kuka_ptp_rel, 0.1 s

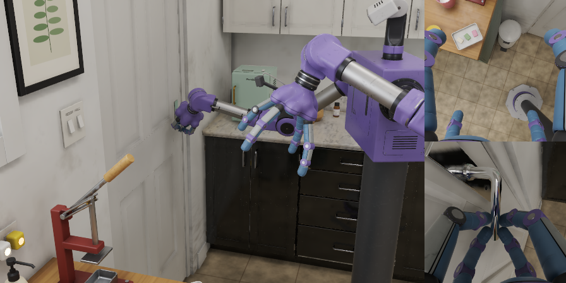R joints 39 22 66 7 -92 -110, 754 -652 976, 33 -67 -67, -46 51 -73, 19, tips 0 -21 178, 19 2 177, 1 18 176, -18 -2 176. L joints 30 91 129 -123 113 -44, 468 406 1262, 43 0 -90, 63 -72 30, 195, tips 0 110 179, 110 0 179, 0 -110 179, -110 0 179. Camera 640 1608 1716, -1 -94 -34, -100 2 -1

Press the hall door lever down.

R: PTP_REL {A1 -1.02, A2 0.21, A3 2.17, A4 1.75, A5 -2.37, A6 1.82}
R: GRIP(4.3)
R: SET_ring({ring_x -0.4, ring_y 1.2, ring_z -0.3})
L: PTP_REL {A1 0.09, A2 -0.21, A3 0.00, A4 -0.26, A5 0.30, A6 -0.14}
